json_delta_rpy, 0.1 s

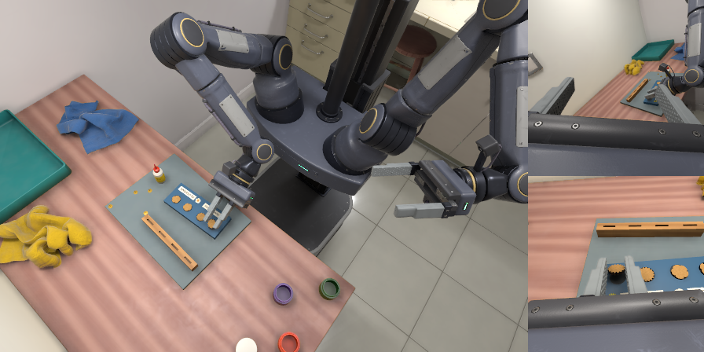R 503 -1 57, 88 9 -47, 11 -99 0, 23. L 313 292 349, 70 -72 -7, -67 -61 -44, 110. Base. Camera 681 280 841, -41 -30 -86, -66 75 5

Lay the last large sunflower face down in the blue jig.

{"right": {"position": {"x": 0.2, "y": -0.1, "z": -1.6}, "grip": 0.19}}
